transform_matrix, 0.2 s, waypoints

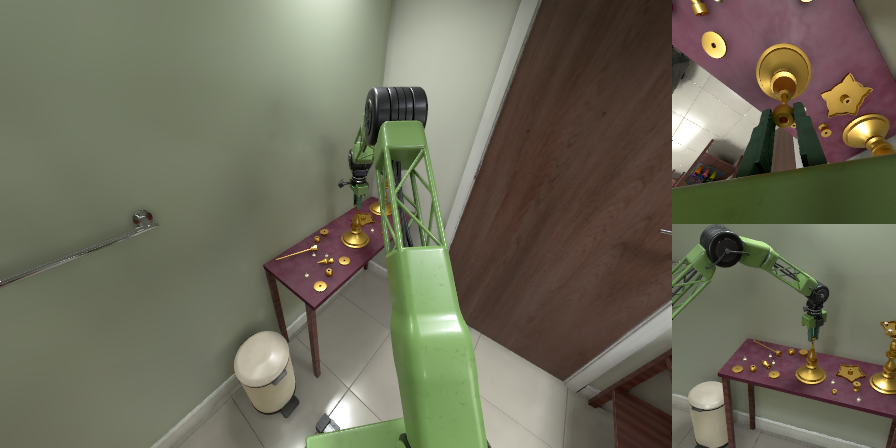R 984 -67 902, 0 0 -100, 99 15 0, 25. Base. Head -9 35. Camera 27 182 1504, 81 -12 -58, -15 -99 0
matrix: -0.146 0.989 0.004 0.984 0.989 0.146 -0.005 -0.067 -0.005 0.003 -1.000 0.902; gripper: 0.025
base: 0.000 0.000 0.000
head: -0.150 0.619

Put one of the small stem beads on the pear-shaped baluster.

matrix: -0.148 0.989 0.001 0.984 0.989 0.148 0.001 -0.067 0.000 0.001 -1.000 0.893; gripper: 0.000
head: -0.148 0.620
